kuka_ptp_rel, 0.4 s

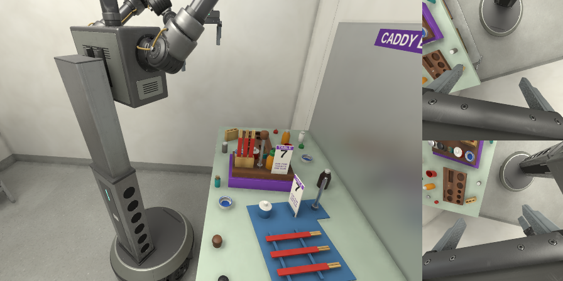R joints 153 35 -106 129 -73 54 123, 337 -220 1422, 0 0 -100, -87 49 1, 110. L joints 126 -4 -87 119 -70 31 -141, 313 -34 1299, 0 0 -100, 0 100 0, 110. Torso joints 916. Base. Camera -435 -841 1507, 68 52 -51, 61 -79 0

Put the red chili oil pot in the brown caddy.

R: PTP_REL {A1 0.13, A2 -0.11, A3 0.10, A4 -0.03, A5 -0.04, A6 0.03, A7 -0.11}
L: PTP_REL {A1 0.01, A2 0.09, A3 0.09, A4 0.20, A5 0.01, A6 -0.02, A7 0.15}
SET_base({forward 64.8, left -0.1, turn_left -0.15})
